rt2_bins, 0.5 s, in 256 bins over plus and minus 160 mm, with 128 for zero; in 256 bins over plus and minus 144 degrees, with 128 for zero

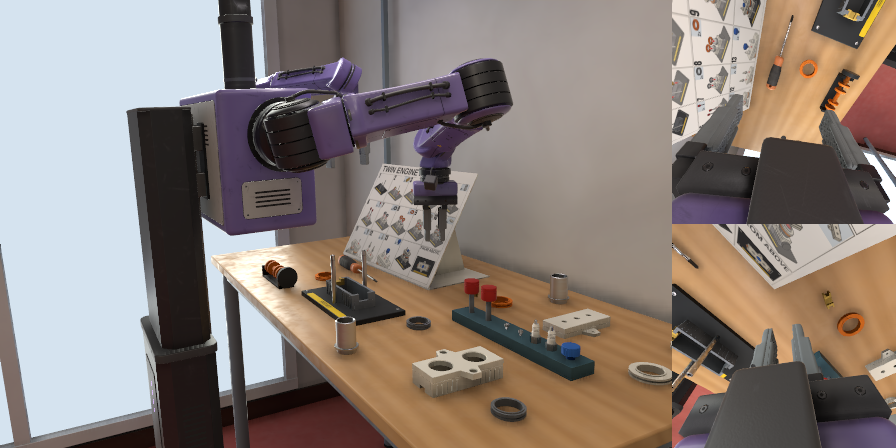R 462 -58 140, -1 1 -100, 86 -51 -1, 21. L 375 193 299, 0 0 -100, -99 -13 0, 94. Base. Camera -265 -1071 416, 42 89 -19, 90 -44 -4

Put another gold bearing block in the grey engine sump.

0 165 108 72 128 128 141 197 128 128 128 128 128 128 0 128 128 128
